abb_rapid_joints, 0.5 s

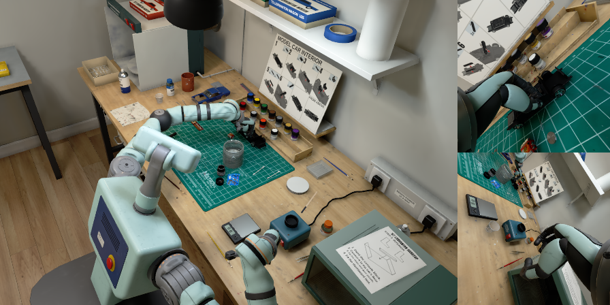R joints 25 83 58 140 140 -114 57, 392 -300 986, 27 -6 -96, 81 56 20, 19, tips 14 17 91, 14 62 92, 5 37 62. L joints 100 68 -70 68 93 -64 50, 765 331 821, 5 -3 -100, -100 -5 -5, 0, tips 13 -34 104, 20 -43 105, 5 -45 105. Torso joints 73. Base. Camera -71 -731 1889, 43 62 -66, 84 -54 3
T_ROB_R: MoveAbsJ [24.8,82.9,57.9,139.6,139.8,-113.7,56.6], vmax, fine, tool0;
T_ROB_R: g_MoveTo 19.4;
T_ROB_R: Set_thumb [13.6,17.2,90.6];
T_ROB_R: Set_index [14.2,61.6,92.0];
T_ROB_R: Set_middle [5.3,36.7,62.0];
T_ROB_L: MoveAbsJ [99.5,68.2,-69.9,68.2,92.8,-64.4,49.5], vmax, fine, tool0;
T_ROB_L: g_MoveTo 0.0;
T_ROB_L: Set_thumb [12.9,-33.9,104.3];
T_ROB_L: Set_index [20.0,-42.9,105.5];
T_ROB_L: Set_middle [5.0,-44.6,104.9];
Set_torso [72.9];
Set_base [0.0,0.0,0.0];

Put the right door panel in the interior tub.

T_ROB_R: g_MoveTo 19.3;
T_ROB_R: Set_thumb [13.6,17.0,90.6];
T_ROB_R: Set_index [14.1,61.7,92.0];
T_ROB_R: Set_middle [5.3,36.7,61.8];
T_ROB_L: MoveAbsJ [99.4,67.2,-69.8,66.9,92.7,-64.0,48.8], vmax, fine, tool0;
T_ROB_L: Set_thumb [15.3,-44.9,100.3];
T_ROB_L: Set_index [18.1,-36.2,102.8];
T_ROB_L: Set_middle [4.5,-39.8,102.7];
